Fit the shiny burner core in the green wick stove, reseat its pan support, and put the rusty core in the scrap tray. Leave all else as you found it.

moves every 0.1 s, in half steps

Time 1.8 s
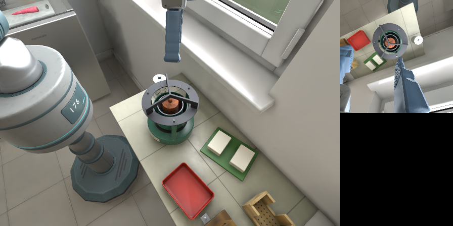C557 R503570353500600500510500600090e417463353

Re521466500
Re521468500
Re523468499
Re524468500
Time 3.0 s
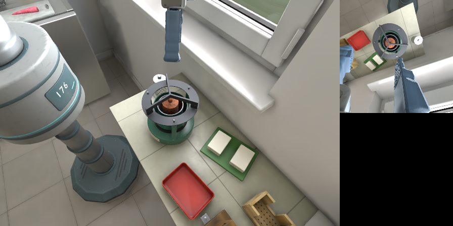C557 R503570353500600500510500600090e428446353

hold
hold
hold
R496504498502502496460
R493514498502504490460
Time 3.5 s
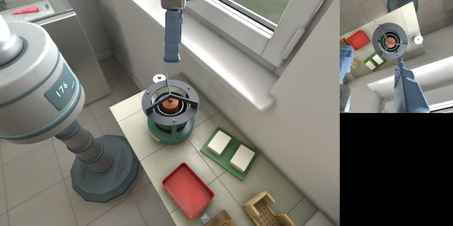C557 R502571353502600501510499599090e428446353

R490530495504506483460
R490542495503510476460
R489554494505512469471
R488560492504514465500
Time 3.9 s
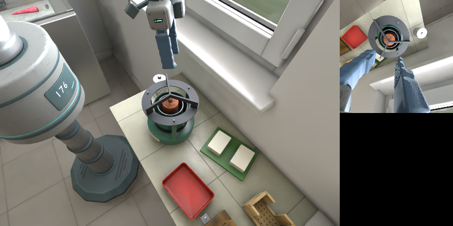C557 R501580352519598503517494598050e426445352

R487564488500514463500
R486562491496516461500
R488558492491516465500
R486554491487516469500
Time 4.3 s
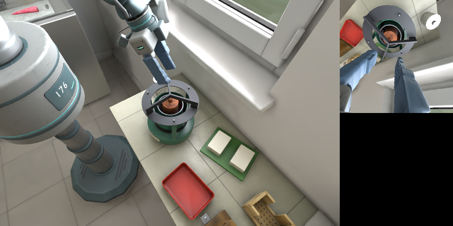C557 R499593350542591496525492596038e431448352

R488550486485516476500
R488544489486516478500
R492532491488514484500
R492520494489510491500
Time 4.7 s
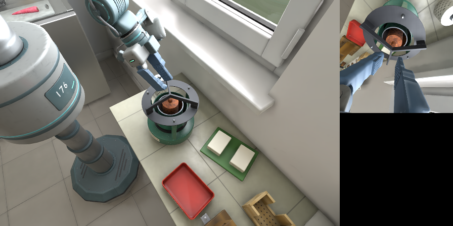C557 R497602348553583483535497594032e440455357

R495510497490508495500
R495506497495506497500
hold
hold
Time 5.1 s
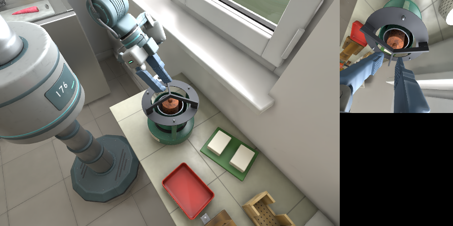C557 R497603347553582479538499593032e443457359

R499498498498500501500
hold
R497498500500500500500
hold
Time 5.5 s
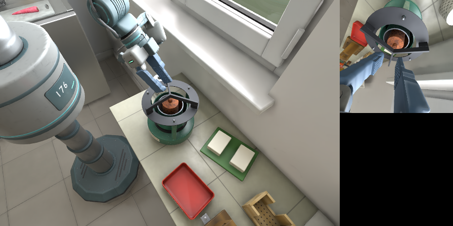C557 R497603347553582478538500593032e443458360

hold
R509504495
R522514489
R538526480
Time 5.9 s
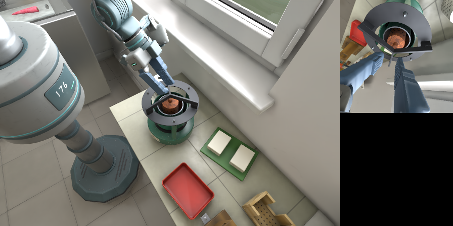C557 R500605346553582478538500593032e445459359

R547532472500502500500
R545538472
R533538477
R517534483
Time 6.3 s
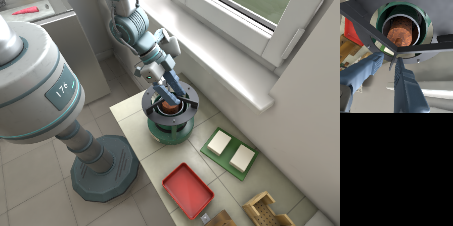C557 R509613341553582478539500592032e452467355

R505526488
R499516493
R496508495
R497502497
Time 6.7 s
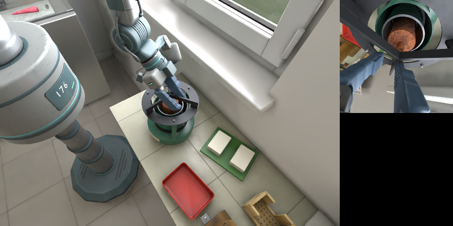C557 R509617339553582478539500592032e455471354

hold
hold
R497498500500500500468
hold
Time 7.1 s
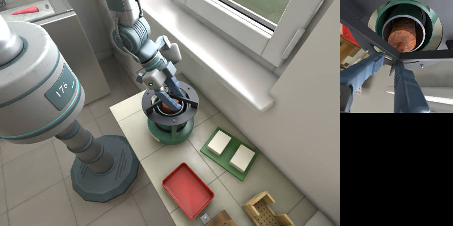C557 R509617339553582478539500592022e455471354

hold
hold
hold
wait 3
R496496498
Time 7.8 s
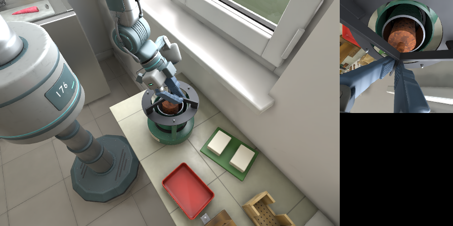C557 R509617339553582478539500592005e455471353

hold
R497494500
hold
hold
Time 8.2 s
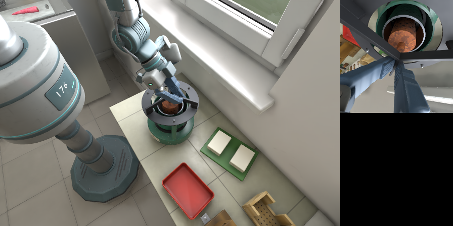C557 R509617339553582478539500592005e455471354

hold
R497482500
R496466495
R500448476502502499500
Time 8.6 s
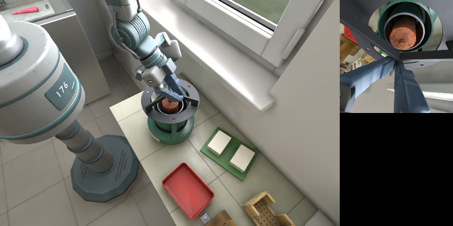C557 R509613339553582478539500592005e453469353

R504440449502504499500
R511442419502506499500
R516452396502510499500
R517466385502512499500
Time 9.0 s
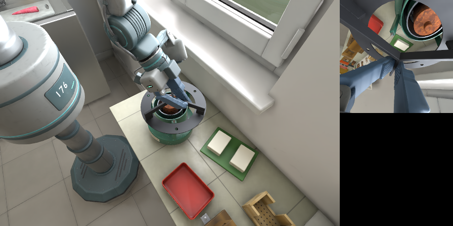C557 R512603322553582476543498590005e446461344

R517476382500512500500
R517490382500510500500
R515504383500510500500
R515524389498510501500
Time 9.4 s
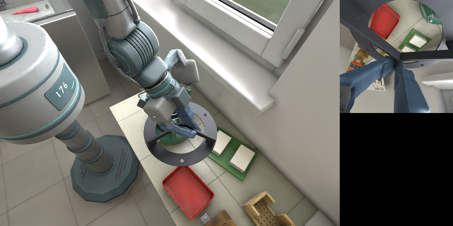C557 R515603298551582473549498587005e445463330

R515542395497508500500
R515564408497506500500
R511580421498504501500
R510594438498500501500
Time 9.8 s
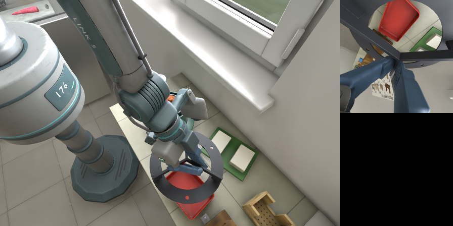C557 R519617279549582471552499585005e450475317

R509602452498498501500
R509610468498496501500
R509608479498494501500
R505600490500494500500
